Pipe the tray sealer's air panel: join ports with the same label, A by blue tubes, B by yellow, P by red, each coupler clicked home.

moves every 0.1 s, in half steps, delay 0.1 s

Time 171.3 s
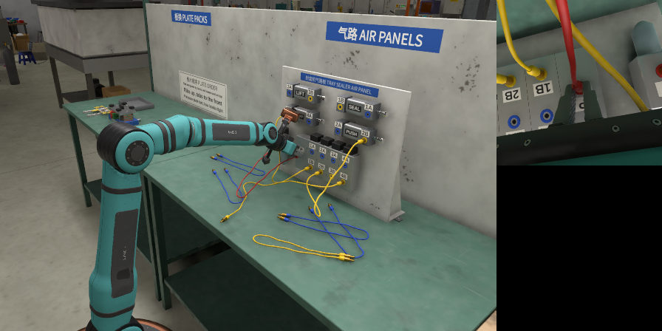C524 R555649612566556551439500579013

hold
R495492495
hold
hold
hold
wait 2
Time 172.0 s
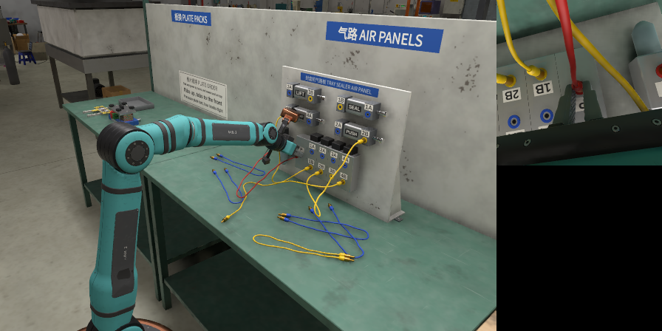C524 R555649612566556551439500579013

hold
hold
hold
hold
hold
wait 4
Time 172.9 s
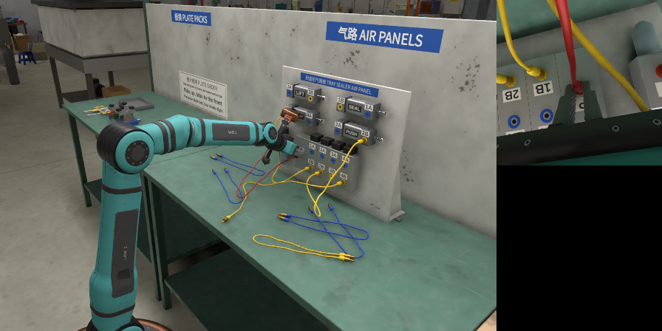C524 R555649612566556551439500579013

hold
R493492493502500500515
hold
R495494495
R498498498500500500500
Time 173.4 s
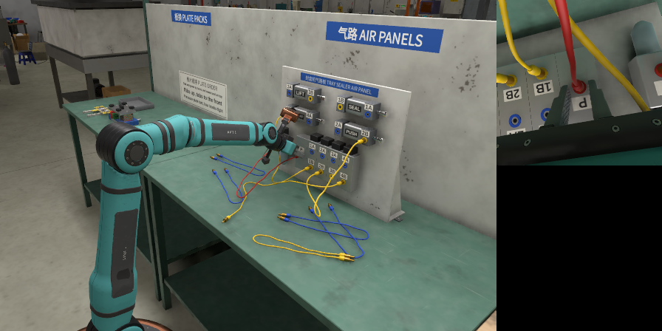C524 R554648611566555551439500579028

R493494495
R477480481
R456462465
R433444447
R415434435500496500500
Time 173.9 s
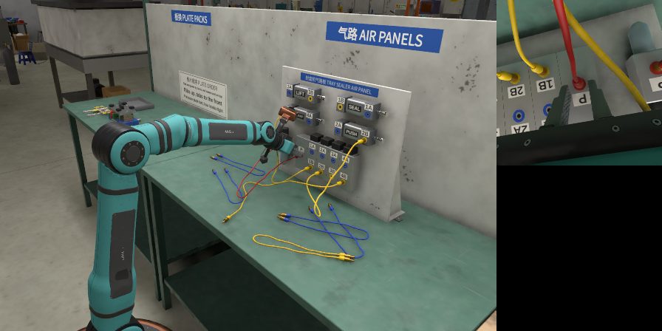C524 R551645608566555551439500579028

R402434426500486500500
R394444425500476502500
R390456424498464502500
R384474437498458502500
R377494460498452502500
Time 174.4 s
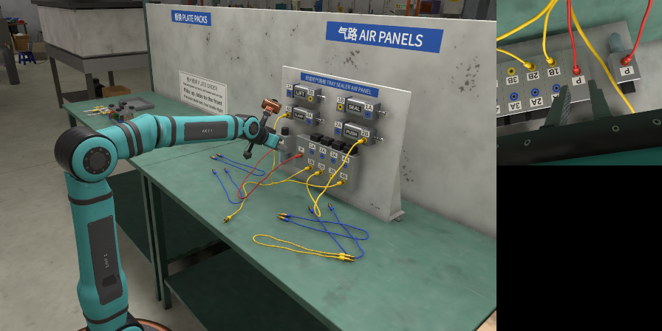C524 R531634594558556559429500570028

R374512498500450502500
R381528538500450502500
R392540575500450502500
R402544597498448502500
R412548611498448502500
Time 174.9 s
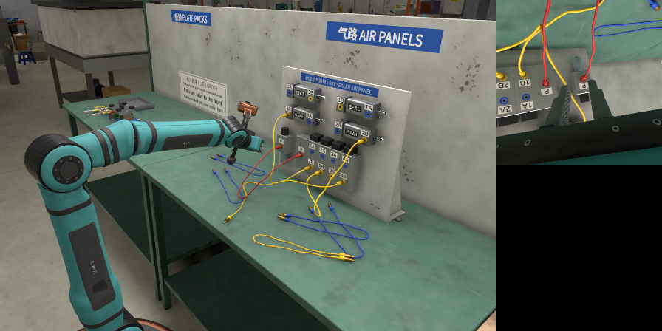C524 R508638597536557574410500543028

R417546617498448502500
R423548618498448502500
R427550618498448502500
R429556617498448502500
R430562613500450502500
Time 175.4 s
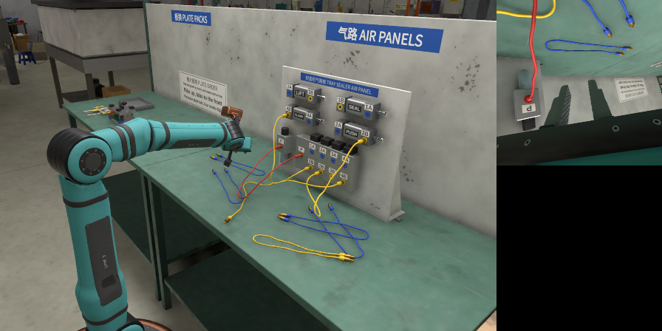C524 R491649622505559581400501506028

R433572607500450502500
R439584598498450502500
R448588582498452502500
R463586556498458502500
R476566532500466502500
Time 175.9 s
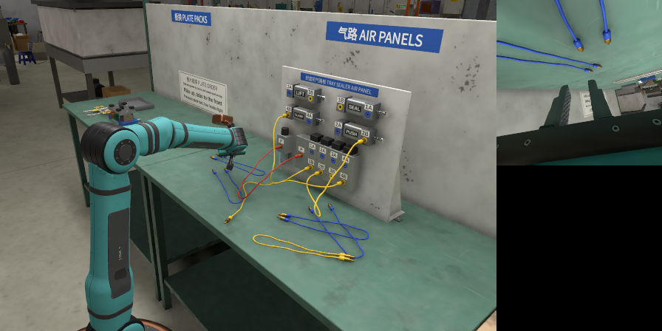C524 R480665641479560577404500474028

R487540514
hold
hold
hold
hold
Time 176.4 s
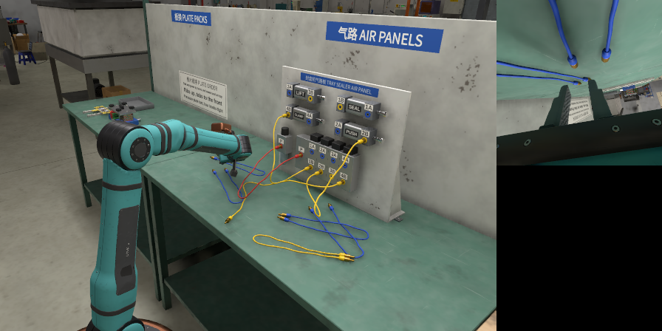C524 R478671643472560575406500465028

R497512504
R496526509500502498500
R497542514500504498500
R497548516
R496542511500504500500
